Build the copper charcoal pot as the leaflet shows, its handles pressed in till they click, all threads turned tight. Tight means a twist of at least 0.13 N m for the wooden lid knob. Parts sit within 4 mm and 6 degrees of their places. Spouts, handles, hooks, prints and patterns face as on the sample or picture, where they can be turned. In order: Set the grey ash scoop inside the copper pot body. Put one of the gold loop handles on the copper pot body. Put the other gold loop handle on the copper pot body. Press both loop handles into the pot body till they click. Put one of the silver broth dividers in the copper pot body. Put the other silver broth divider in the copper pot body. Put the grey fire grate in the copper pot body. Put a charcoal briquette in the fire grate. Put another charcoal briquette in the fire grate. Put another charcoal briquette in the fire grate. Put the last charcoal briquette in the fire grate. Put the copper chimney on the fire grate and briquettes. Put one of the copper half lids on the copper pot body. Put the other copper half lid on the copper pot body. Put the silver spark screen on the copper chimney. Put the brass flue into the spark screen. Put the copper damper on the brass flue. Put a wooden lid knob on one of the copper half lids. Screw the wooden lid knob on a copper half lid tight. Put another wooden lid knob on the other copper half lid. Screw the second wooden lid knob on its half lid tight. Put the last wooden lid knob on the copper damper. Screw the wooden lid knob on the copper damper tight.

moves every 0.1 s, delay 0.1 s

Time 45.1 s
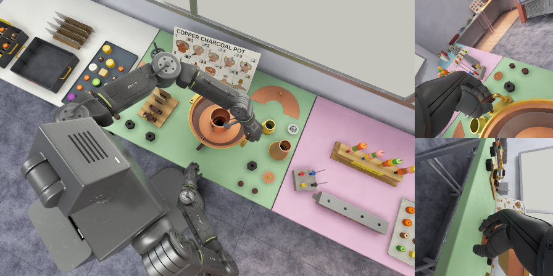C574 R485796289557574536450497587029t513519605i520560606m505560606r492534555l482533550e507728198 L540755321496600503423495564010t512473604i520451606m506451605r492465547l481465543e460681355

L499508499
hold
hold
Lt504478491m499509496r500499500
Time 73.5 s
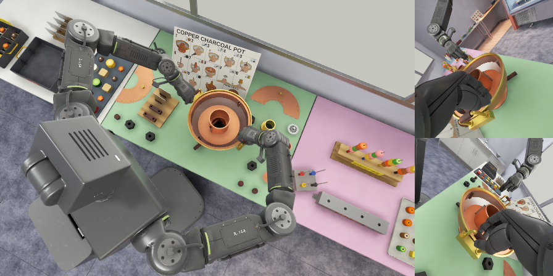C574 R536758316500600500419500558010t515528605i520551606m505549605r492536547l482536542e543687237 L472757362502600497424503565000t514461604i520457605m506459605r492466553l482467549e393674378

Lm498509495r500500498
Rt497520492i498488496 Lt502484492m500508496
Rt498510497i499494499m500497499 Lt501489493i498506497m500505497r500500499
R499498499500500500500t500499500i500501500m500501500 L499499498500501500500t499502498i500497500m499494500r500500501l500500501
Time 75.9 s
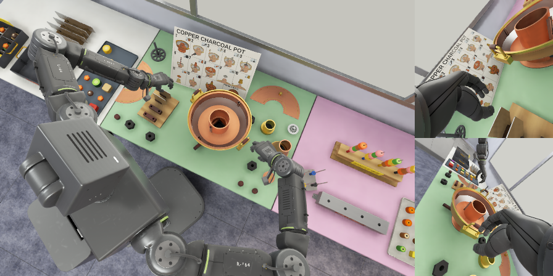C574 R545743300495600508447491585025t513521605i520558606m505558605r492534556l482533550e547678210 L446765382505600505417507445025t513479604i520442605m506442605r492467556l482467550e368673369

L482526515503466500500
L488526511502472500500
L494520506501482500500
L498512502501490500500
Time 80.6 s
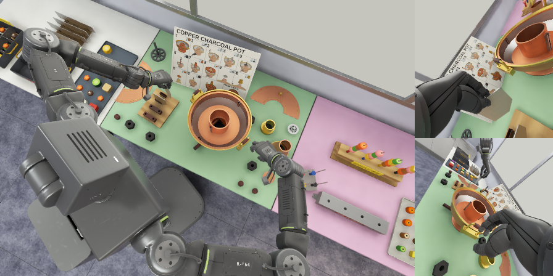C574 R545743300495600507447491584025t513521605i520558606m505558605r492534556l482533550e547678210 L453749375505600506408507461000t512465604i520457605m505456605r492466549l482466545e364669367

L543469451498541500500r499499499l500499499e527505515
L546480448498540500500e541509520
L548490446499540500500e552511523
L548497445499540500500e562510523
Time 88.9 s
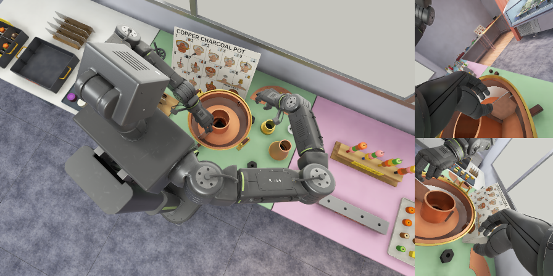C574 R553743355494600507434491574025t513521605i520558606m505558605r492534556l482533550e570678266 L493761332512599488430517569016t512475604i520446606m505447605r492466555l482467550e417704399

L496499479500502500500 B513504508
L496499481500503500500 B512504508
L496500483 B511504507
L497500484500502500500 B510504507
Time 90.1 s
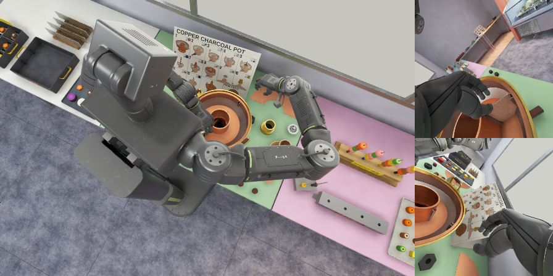C574 R554743369494600506430491571025t513521605i520558606m505558605r492534556l482533550e574678281 L493761331511599488430517570016t512475604i520446606m505447605r492466555l482467550e419711403

hold
hold
hold
L499500500
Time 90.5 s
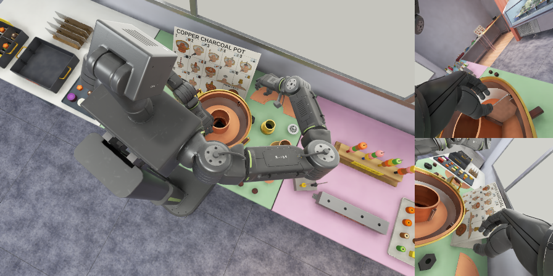C574 R554743369494600506430491571025t513521605i520558606m505558605r492534556l482533550e574678281 L493761330511599488430517570016t512475604i520446606m505447605r492466555l482467550e419711403

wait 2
R497508502 L489496507500503500500
R495517505500499500500 L479493516500508500500
R495532504 L466488528501516500500
R496541502 L458485536501524501500
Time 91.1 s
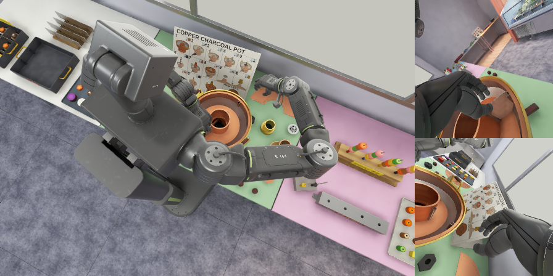C574 R553747370494600506430491571025t513521605i520558606m505558605r492534556l482533550e574679282 L489760333511599487434517573016t512475604i520446606m505447605r492466555l482467550e417709405

R497541500 L453484543502529502500
R498534499 L451485545502532502500e480440523
R499521498 L450488546502533501500e470456512
L448491544501534501500e465471504
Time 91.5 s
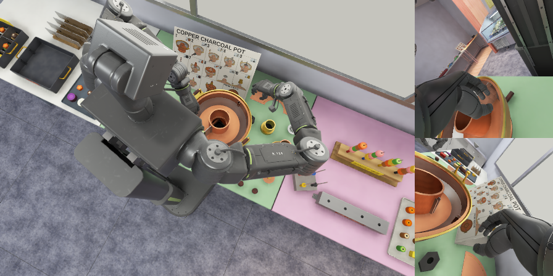C574 R553760370493600506430491571025t513521605i520558606m505558605r492534556l482533550e571687286 L472755349505599488464513592016t512475604i520446606m505447605r492466555l482467550e409685416

L447497544501535501500e467480500
L448504544501535501500e473487498
L450514544502535500500e481491498
L452522543502535500500
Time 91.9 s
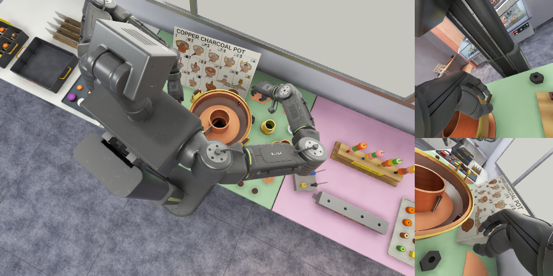C574 R553761370494600506430491571025t513521605i520558606m505558605r492534556l482533550e571688286 L455756363501599488501512599016t512475604i520446606m505446605r492466555l482467550e398680415

L453530541502535500500
L455534538502534501500
L461536533503531501500
L468536526503527500500
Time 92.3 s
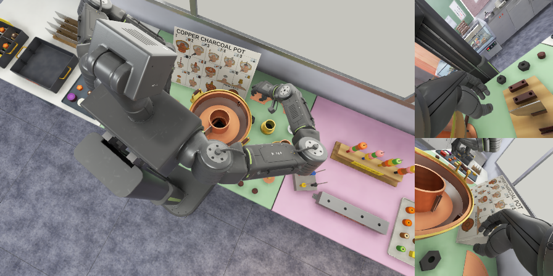C574 R553761370494600506430491571025t513521605i520558606m505558605r492534556l482533550e571688286 L442765375498599490534510594016t512475604i520446606m505447605r492466555l482467550e396680415

L479532516502520500500
L488527508501513500500
L495517502
hold
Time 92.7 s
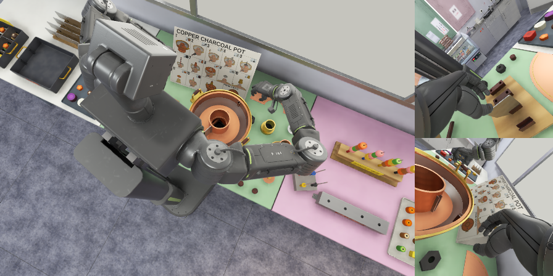C574 R553761370494600506430491571025t513521605i520558606m505558605r492534556l482533550e571688286 L435775381496600492553509584016t512475604i520446606m505446605r492466555l482467550e399684414

hold
hold
hold
L500506498
L500512498e508506500
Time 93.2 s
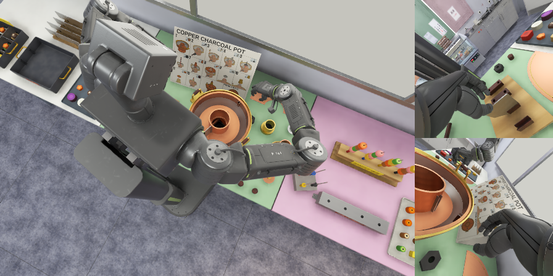C574 R553761370494600506430491571025t513521605i520558606m505558605r492534556l482533550e571688286 L435776381496600493554508584016t512475604i520446606m505446605r492466555l482467550e400685414

L499517497501500500500e510508500
L499518498
L499517498
L499516498
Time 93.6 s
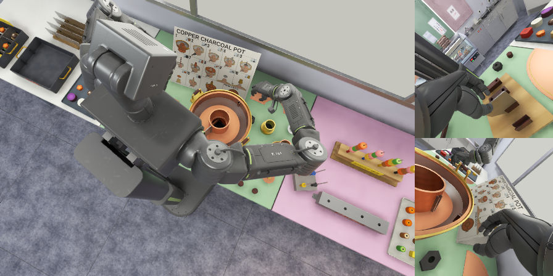C574 R553761370494600506430491571025t513521605i520558606m505558605r492534556l482533550e571688286 L435782380496600493554508584016t512475604i520446606m505446605r492466555l482467550e403688414

hold
hold
L499501499
hold
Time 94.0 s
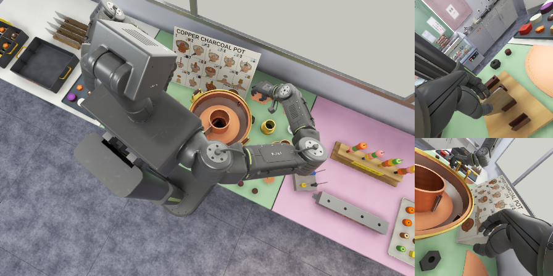C574 R553761370494600506430491571025t513521605i520558606m505558605r492534556l482533550e571688286 L435785380496600493554508584016t512475604i520446606m505446605r492466555l482467550e404690414

hold
Lt501496501i500506500m500505500
hold
Lt500496500i500506500m500505500
Lt500494500i500507500m500505500
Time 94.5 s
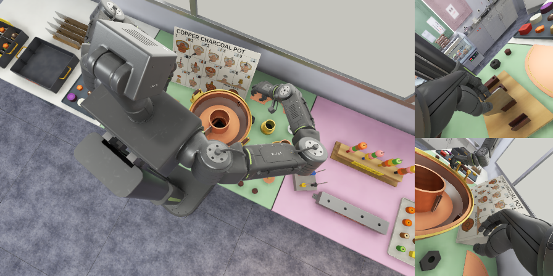C574 R553761370494600506430491571025t513521605i520558606m505558605r492534556l482533550e571688286 L435785380496600494554508584008t513472605i520451606m505451605r492466555l482467550e404690414

L500500499t500494500i500506500m500505500
Lt500495500i500505499m500505500
R503499496 L500495499m500501499
R511499490e501497495 L500485499t502483493i497510496m499507496r500500499l501500499
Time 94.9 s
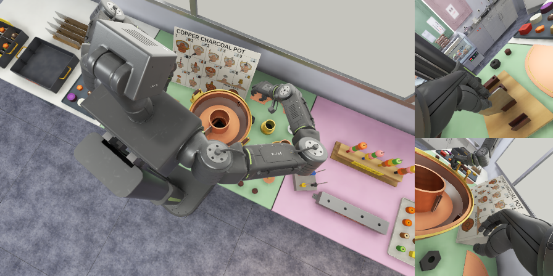C574 R553761370494600506430491571025t513521605i520558606m505558605r492534556l482533550e571688285 L435785380496600494554508584000t512468605i521456606m505456606r492466555l482467550e404690414

R522499481e502496487 L500474499500499500500t504468482i494517492m499513491r500500497l501500498
R533499472e502497480 L501463498500498500500t507461472i493522488m498518488
R537500468e502498478 L507456493500493500500t507462473l501500498
R534500471 L517450485500487500500i492522488m499519488r500500498l501500498
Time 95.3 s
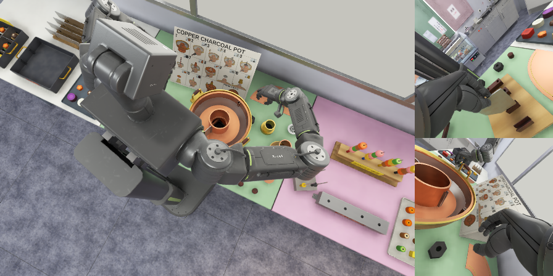C574 R560761364494600506430491571025t513521605i520558606m505558605r492534556l482533550e572687282 L435777380496600494553507584000t512465604i521457606m505456604r492466553l483467548e401686414

R524500478 L527449477500481500500t507463474r500500498
L534449472500478500500r500500498l500500498
R505499495 L537451469500477500500e505486504
L540452468500476500500r500500498l500500498e509487505
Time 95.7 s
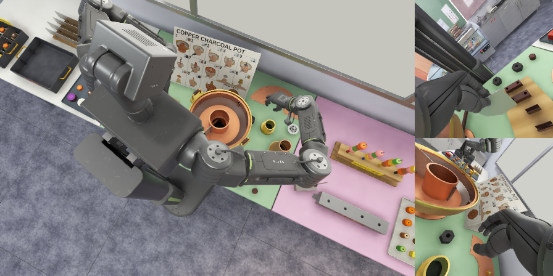C574 R568761358494600506430491571025t513521605i520558606m505558605r492534556l482533550e572686276 L444760373498600494535507593000t512465604i520457606m505456605r492466551l483467546e397680415

L543455468500476500500e517488506
L546458468500476500500e524491506
L551464469500476499500r500499498l500499499e533493506
L556470472500476499500e538495506
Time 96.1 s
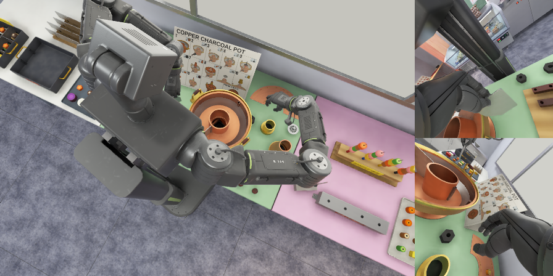C574 R568761358494600506430491571025t513521605i520558606m505558605r492534556l482533550e572686276 L461745362499600495506506600000t512465604i520457606m505456605r492466549l482467544e404675418

L561479476499476499500e546497504
L565487480499476499500
L567494485499476499500
L569498490500476499500r499499499l500499499
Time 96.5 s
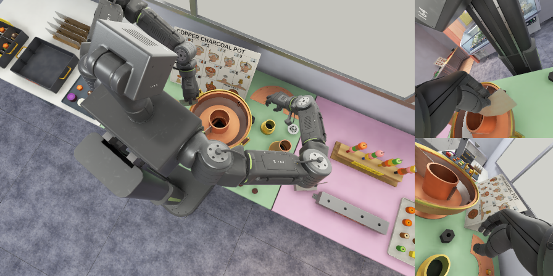C574 R568761358494600506430491571025t513521605i520558606m505558605r492534556l482533550e572686276 L481739355501600494479506598000t512465604i520457606m505456605r492465548l482466544e420674419

L569500496500476499500
R499499499 L570500502501476499500e546500492
L569501507500476499500e544499490
L569502511501476499500
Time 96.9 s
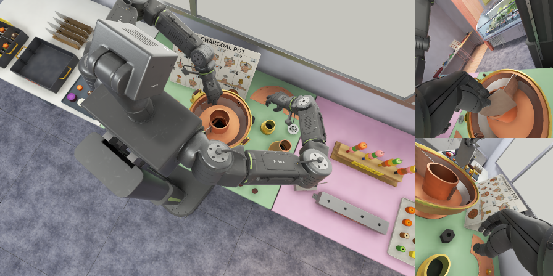C574 R568761357494600506430491571025t513521605i520558606m505558605r492534556l482533550e572686276 L504740355501600495454505589000t512465604i520457606m505456605r491465547l482465543e435675416

L563505513501477499500
L555509513501480499500
L541513510500485499500
L525517506500491499500
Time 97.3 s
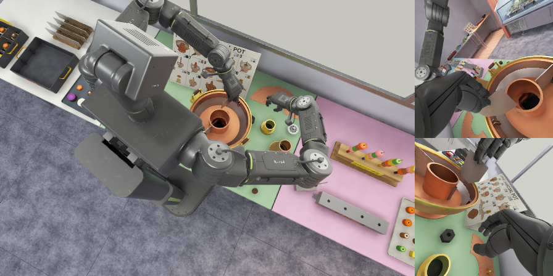C574 R569761357494600506430491571025t513521605i520558606m505558605r492534556l482533550e572686276 L523742360502600496435504576000t512465604i520457606m505456605r491465547l482465543e446676413

L511516503
L503511501501498499500
L500505500
hold
